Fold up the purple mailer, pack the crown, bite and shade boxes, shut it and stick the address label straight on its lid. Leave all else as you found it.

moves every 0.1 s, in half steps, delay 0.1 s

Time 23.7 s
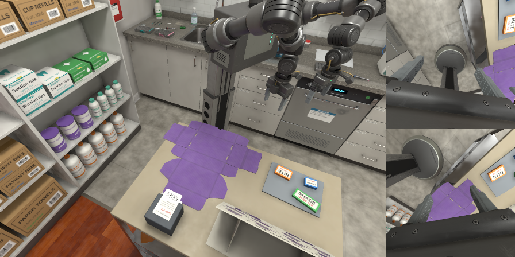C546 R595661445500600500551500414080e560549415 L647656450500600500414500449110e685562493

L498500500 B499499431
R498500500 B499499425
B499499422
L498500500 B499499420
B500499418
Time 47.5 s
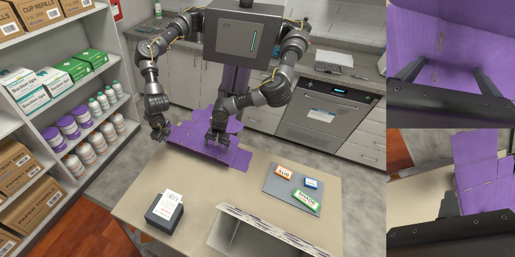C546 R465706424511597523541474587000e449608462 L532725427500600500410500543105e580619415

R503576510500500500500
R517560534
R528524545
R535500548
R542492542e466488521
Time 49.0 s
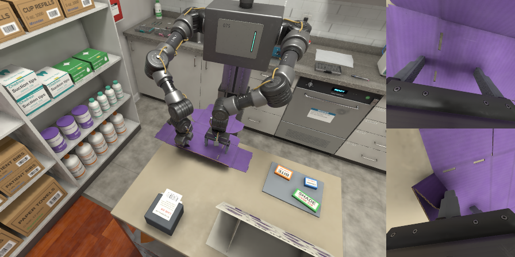C546 R492715427511597524541474587000e459617458 L532725427500600500410500543105e580619415

R496506476
R501504490
R515506508496500502500
R532508519492500503500
R538512526489500505500
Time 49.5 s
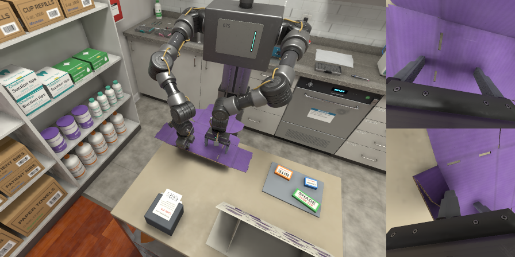C546 R495716425510597522541476588000e464618456 L532725427500600500410500543105e580619415

R537514528489500505500
R525524529e489512509
R511530527
R504532519500500500500
R500526504
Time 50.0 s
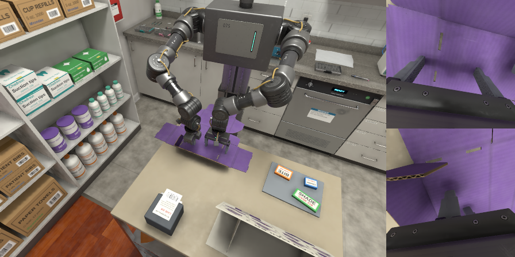C546 R502722433507598516542483589000e460621459 L532725427500600500410500543105e580619415

R498520498
R500516496
R500516496
R500520496 L500518500
L500500502e496492500
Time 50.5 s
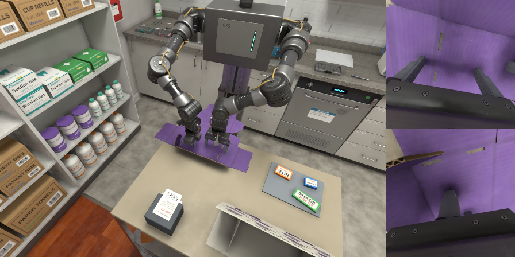C546 R502725434507599515542483589000e461624459 L532725427500600499410500543105e580619415

L500480502
L498478498
L498490496
hold
hold
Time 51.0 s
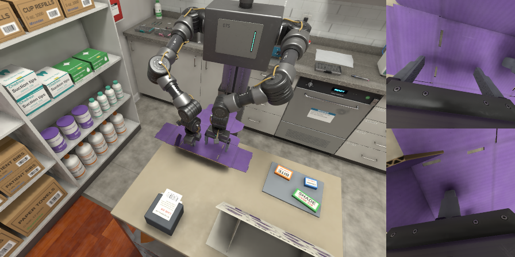C546 R502725434507599516542483589000e461624459 L532722428500600500410500543105e580616414

hold
hold
L499504494
L499504492
L499504494
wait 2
L521472510505500507460
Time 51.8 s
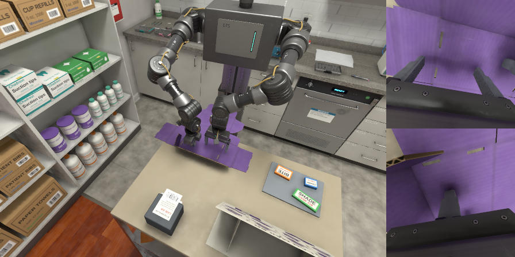C546 R502725434507598516542483589000e461624459 L532722427500600500410500543105e580616414

L546446523508500517460
L572454527515500532460
L585478533522500542460
L593488536525500547460
L590488539525498549466
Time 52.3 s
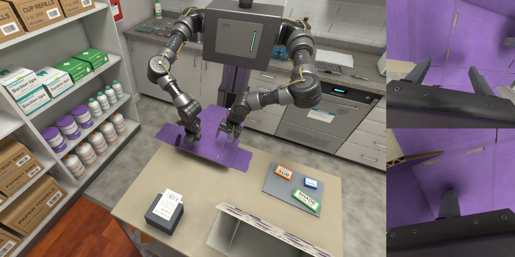C546 R502725434507598516542483589000e461624459 L546713434479597509412477542074e608614405

L588488543525498551500
L586488545523498551500e706538567
L579492556521494552500e682536585
L569498569521490554500
L554506580519486554500
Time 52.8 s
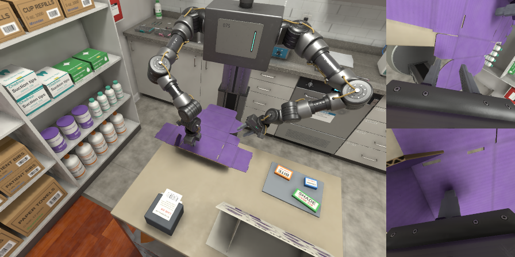C546 R502725434507598516542483589000e461624459 L569710447439575526432434531040e663625417

L541512587515482552500
L533516592513480550500
L531516594513480548500
L529518591513478548500
L527524587513478548500e498588580
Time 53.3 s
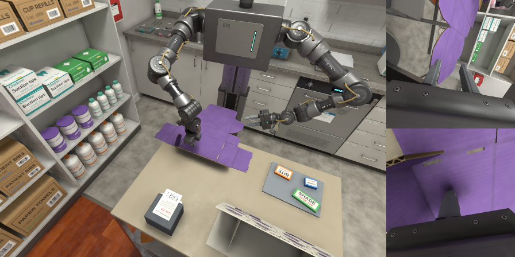C546 R502725434507598516542483589000e461624459 L580712471410536523466407513040e684641442

L515544572512480541500
L497560550508484535500
L469554531508490523500
L444534514503494510500
L431518505
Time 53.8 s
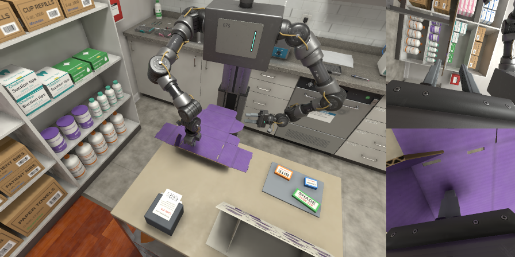C546 R502725434507599516542483589000e461624459 L581723488401501510499400501040e678665462

L434508501
L436502501
L438500502
L438500502502500500500
L441502502e459522492
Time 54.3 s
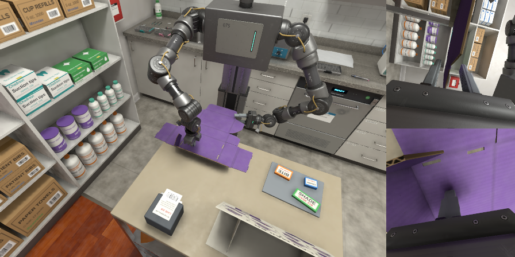C546 R502725434507598516542483589000e461624459 L564725490400500509500400501040e667673463

L462502500e473514491
Le492502495
L498500496
hold
hold
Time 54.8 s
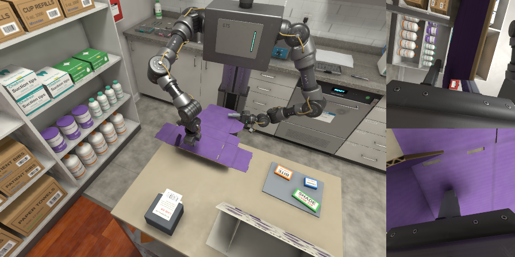C546 R502725434507598516542483589000e461624459 L555725491400500509500400500040e661677462

hold
hold
hold
hold
L498500498500500500460
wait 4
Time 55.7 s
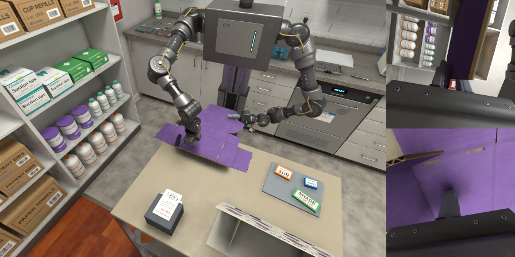C546 R502725434507598516542483589000e461624459 L555725491400500509500400501013e661677462

hold
hold
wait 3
L499488494508500497500
L497468492521500490500
L495452489529500487500
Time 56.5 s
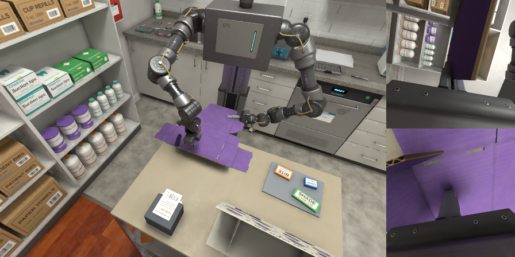C546 R502725434507598516542483589000e461624459 L555724491400501509499400498003e662676462

L493448485532500485500
L492448481532500485500
L490446477532500485500
L489446475534500485500
L487448473531500487500
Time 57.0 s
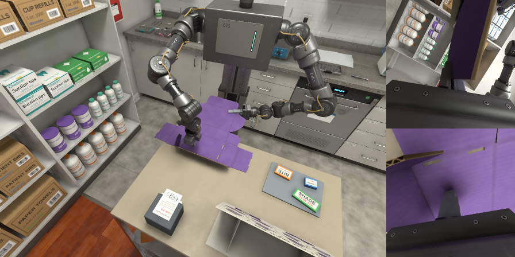C546 R502725433507599515542483589000e461624459 L555711489401512511485406470003e669667454

L485446470531500487500
L483448468531500487500e499466456
L482450464531500487500
L478450458531502487500
L477450453531502487500
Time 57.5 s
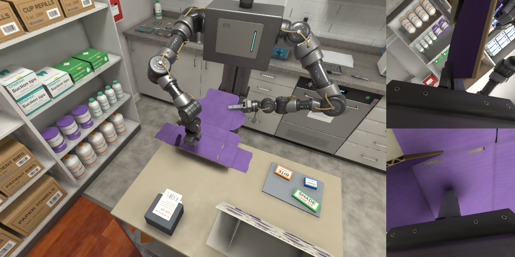C546 R502725433507599515542483589000e461624459 L552697483404522515473422444003e670659444

L475452451531502487500
L471454447531500487500
L468454440533500487500
L465460434531500489500
L461466426529500491500e464442442
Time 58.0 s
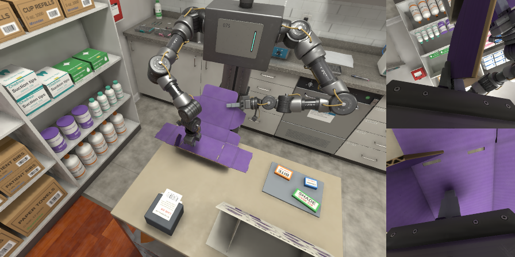C546 R502725433507599515542483589000e461624459 L546684471408530523463447423003e666646430

L460476421523500492500
L460490421515500495500
L461506426506498499500
L467526432498496502500
L470542439492494501500
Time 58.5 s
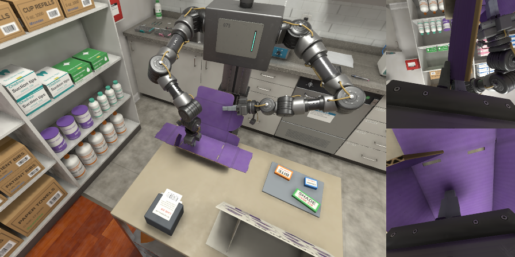C546 R502725433507599515542484589000e461624459 L539676455411531532458466416005e658633418

L475550449488496501500
L483538468490498501500
L490524483
hold
hold
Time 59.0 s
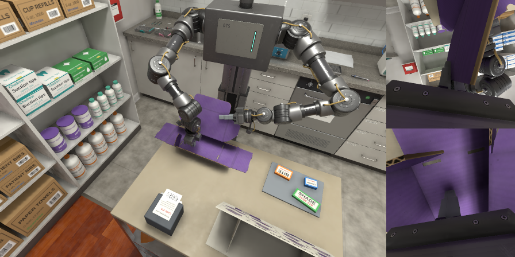C546 R502725433507599515542483589000e461624459 L534682446409530528461459418003e655636418

hold
hold
L500502502505498494500
L505486515511498491500
L510478523517498490500
L511480527521500488500
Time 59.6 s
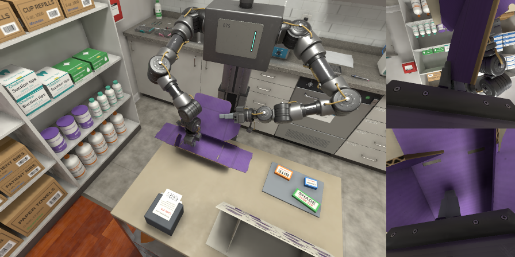C546 R502725433507599515542483589000e461624459 L535680447409531529461462416003e656635418

L509490525519500488500e503484494
L506502519515500491500e498492496
L503510510511500493500
hold
hold
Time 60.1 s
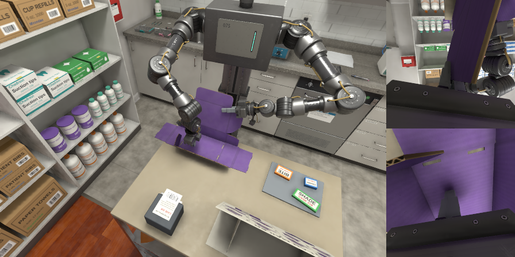C546 R502725433507599515542483589000e461624459 L538676453411533532459475412003e657632417

hold
R495484514495488493500
R487450531489476487500
R473440544482462480500
R464450553474448475500e387460567
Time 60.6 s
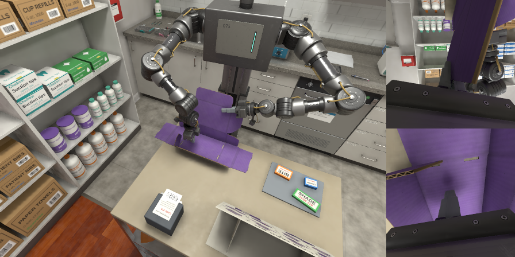C546 R500718437511599511530486594000e453621462 L538676453411533532459476412003e657632417

R456462556471442473500
R451472551473442473500
R444484540473442473500
R436492534473442471500
R430498533473444471500
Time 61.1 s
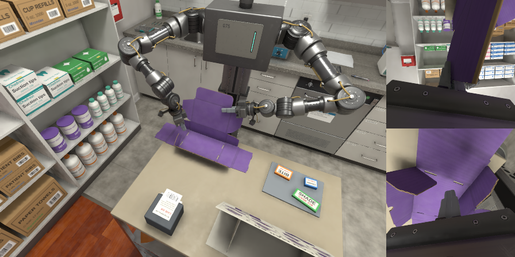C546 R487710450533594497478511597000e425614484 L538676453411533532459476412003e658632418

R432498533471442473500
R442498540471442473500e460492576
R455500550471442473500e469490565
R483502569471442473500
R512504584473444473500
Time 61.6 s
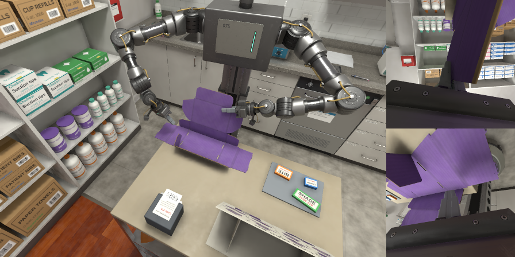C546 R472710462557582498440544566000e412613507 L538676453411533532459475412003e658632417

R538508582476448475500
R552512564480458480500
R558514524487476489500
R556514484496492498500
R531510451502498504500
